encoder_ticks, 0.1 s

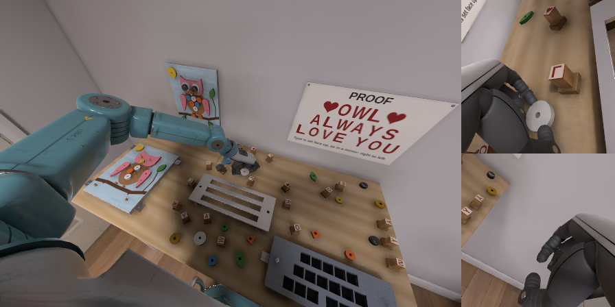R joints 82 122 -80 136 73 -48 34, 330 -473 166, 0 0 -100, 99 -17 0, 9, tips 18 29 106, 18 64 108, 7 43 74. L joints 93 39 -112 91 85 -27 -2, 541 128 1, 0 0 -100, -56 83 0, 19, tips 17 -22 107, 17 -69 108, 6 -44 66. Torso joints 263. Base. Head 23 46. Camera 160 31 519, 64 27 -72, 39 -92 0
2983,3435,1140,3595,2880,1507,2429,9,18,29,106,18,64,108,7,43,74,3103,2492,772,3085,3015,1745,2023,19,17,-22,107,17,-69,108,6,-44,66,263,0,0,2048,2308,2570

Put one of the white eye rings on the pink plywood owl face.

2983,3435,1138,3596,2878,1508,2431,9,18,30,106,18,65,108,7,43,74,3152,2524,760,3128,3031,1727,2036,5,18,-29,105,18,-61,105,6,-44,65,264,0,0,2048,2307,2570
